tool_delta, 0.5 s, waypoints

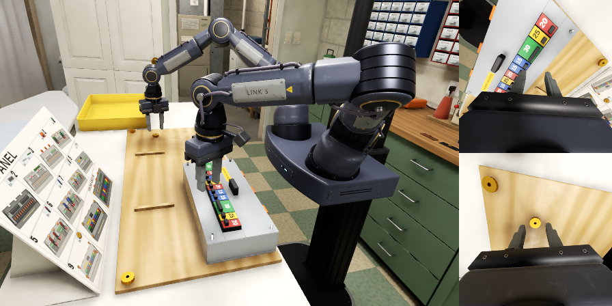R -288 474 1137, 0 100 0, 86 0 51, 42. L -29 382 591, 0 100 1, -67 1 -74, 39. Base. Camera 532, 3 45 89, 100 -6 0

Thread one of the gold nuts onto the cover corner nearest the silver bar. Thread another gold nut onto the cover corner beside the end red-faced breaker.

R500500500 L504635509499500417503 B500500500
